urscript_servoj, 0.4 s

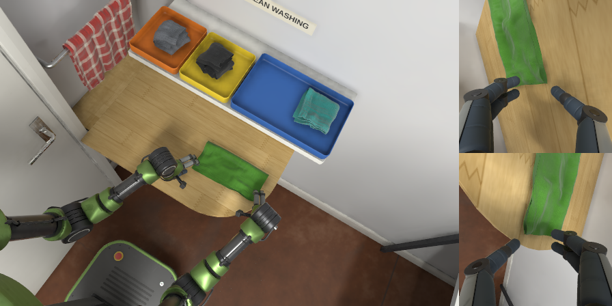R joints 17 13 96 2 -106 -41, 611 -316 54, 62 27 -73, 67 30 68, 49, tips 0 -34 146, 12 33 147, -12 33 146. L joints -25 14 94 0 -105 0, 595 -21 55, 62 -30 -73, -66 31 -68, 49, tips 0 34 145, 12 -33 146, -12 -33 146. Torso joints 608. Base. Camera 246 -245 1284, 37 9 -93, 50 -86 11
servoj([0.2985, 0.2254, 1.6724, 0.0301, -1.8531, -0.7090]) # right
rq_move(155) # right
set_thumb([0.000, -0.034, 0.146]) # right
set_index([0.012, 0.033, 0.147]) # right
set_middle([-0.012, 0.033, 0.146]) # right
servoj([-0.4373, 0.2474, 1.6439, 0.0030, -1.8352, -0.0055]) # left
rq_move(155) # left
set_thumb([0.000, 0.034, 0.145]) # left
set_index([0.012, -0.033, 0.146]) # left
set_middle([-0.012, -0.033, 0.146]) # left
set_torso([0.608])
set_base([0.000, 0.000, 0.0000])

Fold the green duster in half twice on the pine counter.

servoj([0.2920, 0.2892, 1.6281, 0.0270, -1.8791, -0.8278]) # right
rq_move(193) # right
set_thumb([0.000, -0.020, 0.143]) # right
set_index([0.012, 0.023, 0.146]) # right
set_middle([-0.012, 0.022, 0.145]) # right
servoj([-0.3726, 0.1472, 1.8254, 0.0042, -1.8523, -0.0455]) # left
rq_move(154) # left
